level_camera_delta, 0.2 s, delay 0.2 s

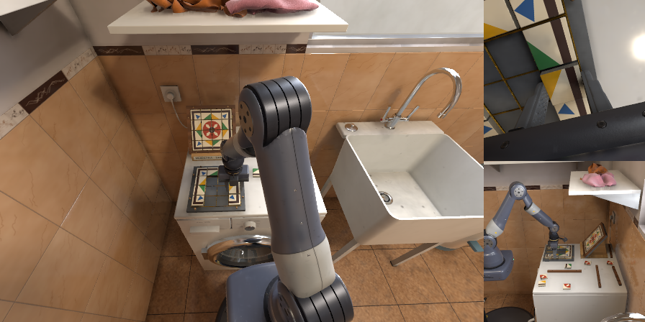R -30 677 455, 0 100 0, 100 0 3, 44. Base. Camera 711, 0 75 66, 100 0 0

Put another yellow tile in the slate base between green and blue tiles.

R500503501500500500511 B500500500
